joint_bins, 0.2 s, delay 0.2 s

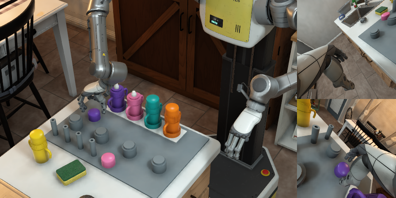R joints 93 45 -117 81 -104 73 -49, 662 -283 52, 0 0 -100, 35 -94 0, 68, tips 12 9 134, 26 94 136, 7 93 135, -11 44 71. L joints 84 87 -116 133 26 -47 97, 556 332 131, 0 0 -100, -100 0 0, 84, tips 10 -1 134, 25 -101 135, 7 -101 135, -11 -101 132. Torso joints 831. Base. Camera 1700 908 1366, -59 -51 -63, -63 77 -3

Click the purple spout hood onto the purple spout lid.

127 128 128 127 128 127 128 78 128 131 128 128 123 128 128 122 128 128 128 128 128 128 128 128 128 128 128 206 128 128 128 128 128 128 128 128 128 128 128 128 128 128 128 128
